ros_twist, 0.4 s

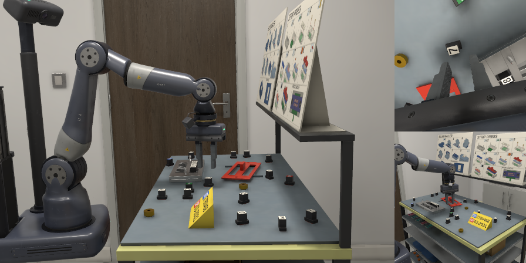R 499 -95 73, 0 0 -100, -90 44 0, 31. Base. Camera 351 -1225 342, 11 98 -15, 99 -11 -4

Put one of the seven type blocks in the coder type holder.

twist: {linear: {x: 0.004, y: -0.027, z: -0.035}, angular: {x: 0.01, y: 0.00, z: -0.04}}
gripper: {position: 0.031}
cmd_vel: {linear: {x: 0.000, y: 0.000}, angular: {z: 0.000}}
